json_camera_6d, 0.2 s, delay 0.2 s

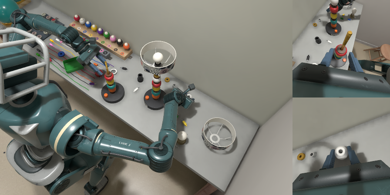R 223 0 1148, 52 -4 85, 69 61 -39, 38. L -208 -138 1059, 63 66 42, -48 75 -46, 47. Base. Camera 1026, -1 -53 -85
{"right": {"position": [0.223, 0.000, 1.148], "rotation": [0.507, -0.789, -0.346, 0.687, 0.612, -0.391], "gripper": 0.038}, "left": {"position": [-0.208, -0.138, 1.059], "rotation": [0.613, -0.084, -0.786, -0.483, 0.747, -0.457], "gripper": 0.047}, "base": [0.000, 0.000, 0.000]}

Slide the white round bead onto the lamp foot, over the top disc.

{"right": {"position": [0.154, -0.005, 1.076], "rotation": [0.358, -0.883, -0.303, 0.851, 0.442, -0.284], "gripper": 0.032}, "left": {"position": [-0.276, -0.193, 1.090], "rotation": [0.666, -0.171, -0.726, -0.333, 0.803, -0.494], "gripper": 0.053}, "base": [0.000, 0.000, 0.000]}
